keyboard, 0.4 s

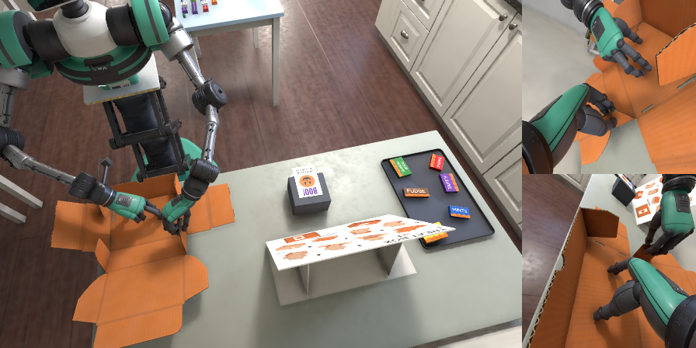R -428 911 401, -1 100 -2, 99 1 -12, 87, tips 15 -1 126, 23 98 127, 6 103 124, -11 42 58, -22 41 53. L -279 856 323, 2 90 -44, 94 12 31, 4, tips 15 -36 124, 24 -56 126, 6 -54 126, -10 -40 66, -22 -39 59. Base. Camera 927, -3 86 52, 100 4 0

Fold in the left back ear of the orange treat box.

R> x12 thumb 1 4 0 index 0 -2 -1 middle 1 -2 0 ring 0 -1 0 L> x4 thumb 3 -25 -12 index -4 12 -6 middle -1 12 -8 ring 0 0 -3 little 1 0 -3
